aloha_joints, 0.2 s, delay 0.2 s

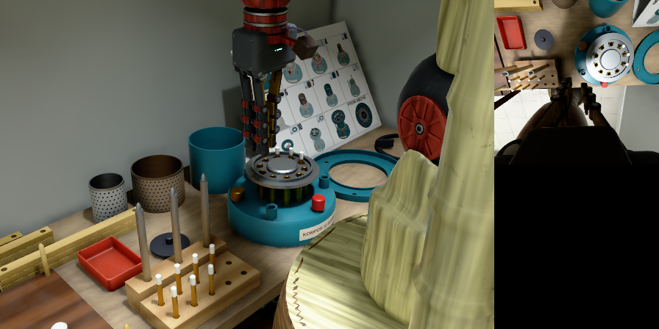R joints 24 -5 28 122 0 34 -18, 384 -154 220, 2 -1 -100, -9 -100 1, 18. Torso joints 267. Camera -80 435 564, 57 -68 -46, -77 -64 -1
[0.412, -0.087, 0.480, 2.132, -0.005, 0.593, -0.319, 0.13, 0.267]

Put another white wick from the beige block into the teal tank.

[0.163, -0.160, 0.484, 2.209, 0.008, 0.599, -0.082, 0.13, 0.267]
